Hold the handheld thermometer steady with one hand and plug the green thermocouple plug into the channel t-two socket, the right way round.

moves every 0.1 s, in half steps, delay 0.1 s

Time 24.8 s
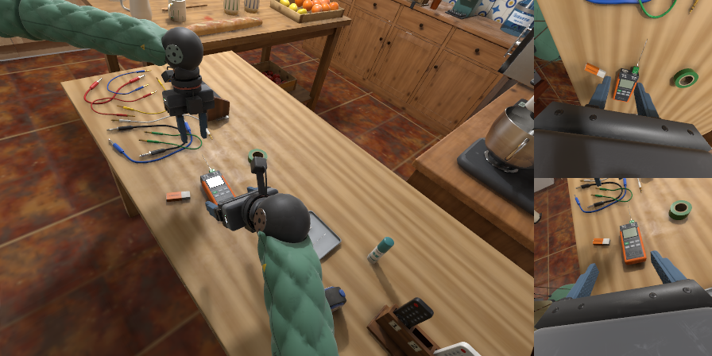C547 R499625348460564565585500552092e535620191 L472624393511598481585500553042e339574418

hold
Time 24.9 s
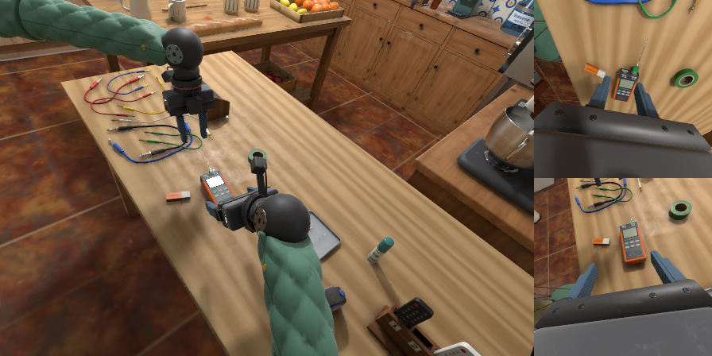C547 R499625348460564565585500552092e535620191 L472624393511598481585500553042e339574418

done
